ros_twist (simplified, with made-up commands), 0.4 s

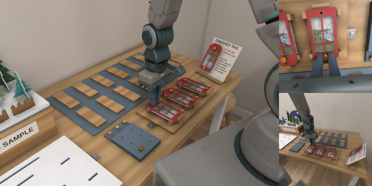R 441 36 41, 0 0 -100, -34 94 0, 11. Base. Camera -57 378 496, 71 -40 -58, -49 -87 1

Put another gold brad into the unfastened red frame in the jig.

twist: {linear: {x: 0.001, y: 0.000, z: -0.010}, angular: {x: 0.00, y: 0.00, z: 0.00}}
gripper: {position: 0.009}
cmd_vel: {linear: {x: 0.000, y: 0.000}, angular: {z: 0.000}}
